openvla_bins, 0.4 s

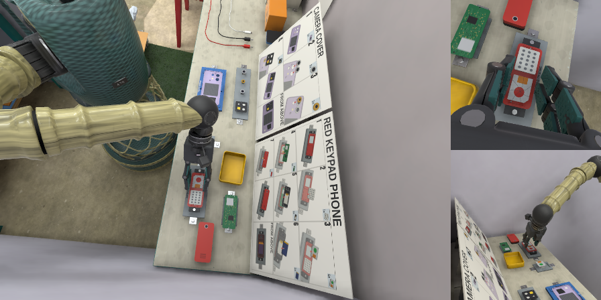R -88 98 684, -12 85 52, -99 -12 -4, 42. Camera 738, 8 -37 -93

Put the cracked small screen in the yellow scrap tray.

128 131 134 128 128 128 96
